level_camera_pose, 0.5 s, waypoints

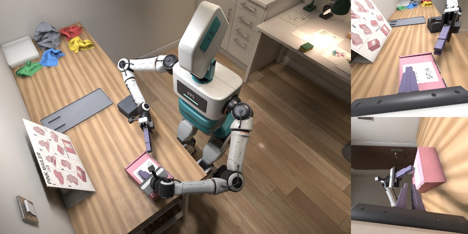R -170 1046 549, 18 11 -98, 12 98 13, 12. L -204 1064 428, -55 64 53, 69 0 72, 0. Base. Camera 1157, -2 81 59, 100 3 0
R458761387518511402512598513012 L449766357445564553569500572000 B500500500

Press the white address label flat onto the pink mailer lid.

R447753394518511402512598513040 L454769362445564553569500572000
